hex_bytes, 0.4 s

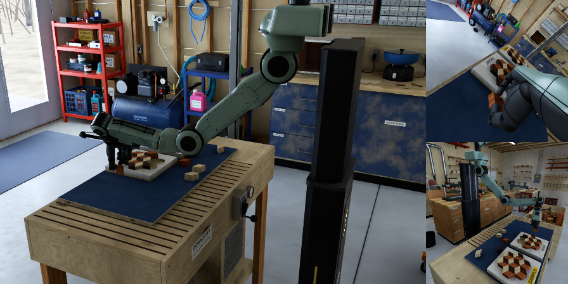R -388 745 1659, 0 100 0, 29 0 96, 13, tips 23 34 129, 23 78 131, 8 53 77, -13 51 68. Base. Camera 827, 0 36 93, 100 0 0

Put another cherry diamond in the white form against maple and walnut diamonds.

6A4AE078E8208193A6FFF8008008007FF7F47F280080080080080B7F2800800800
